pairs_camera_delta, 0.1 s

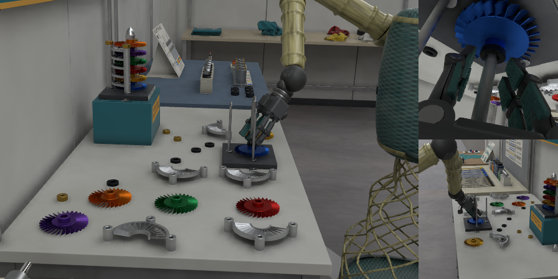R 138 -12 1715, -59 81 -6, 48 29 -83, 44. Base. Camera 579, 3 -95 -30

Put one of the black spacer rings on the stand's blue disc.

position x=+0 y=+0 z=+0 grip=+3
